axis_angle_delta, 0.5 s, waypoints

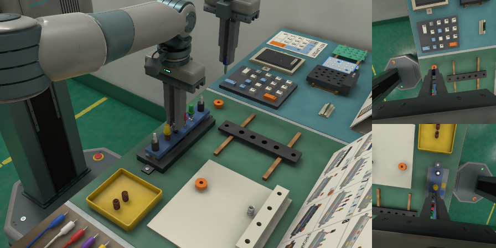R 508 -18 77, -1 0 -100, -100 4 0, 13. L 518 205 148, 0 0 -100, 100 -5 0, 10. Base. Camera 904 -568 622, -43 65 -63, 83 56 0

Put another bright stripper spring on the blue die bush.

right position: 0.0 0.0 -0.4; rotation: 0.75 -0.65 0.10 0.1; gripper: 0.0
left position: 0.0 0.0 0.0; rotation: 0.95 -0.31 0.03 0.1; gripper: 0.0
base: 0.0 0.0 0.0
